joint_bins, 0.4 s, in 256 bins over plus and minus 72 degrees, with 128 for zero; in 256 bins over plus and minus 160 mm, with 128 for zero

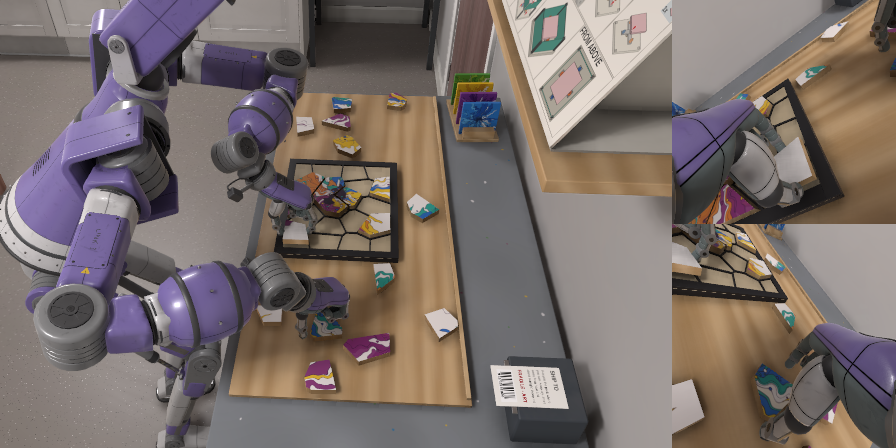R joints 133 110 -112 127 85 -46 -8, 370 -373 43, 0 0 -100, 91 42 0, 50, tips 14 2 124, 15 91 125, 6 44 74, -10 40 66. L joints 112 -1 -96 121 43 -105 109, 355 -134 53, 2 0 -100, -99 16 -2, 27, tips 16 -17 124, 15 -75 125, 6 -45 63, -10 -43 55. Torso joints 361. Base. Camera 247 -1088 986, 14 71 -69, 98 -20 0

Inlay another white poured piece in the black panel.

126 127 125 127 126 132 129 107 128 135 128 128 121 128 128 128 128 128 128 128 127 129 127 128 126 129 128 33 128 128 128 128 128 128 128 128 128 128 128 128 128 128 128 128
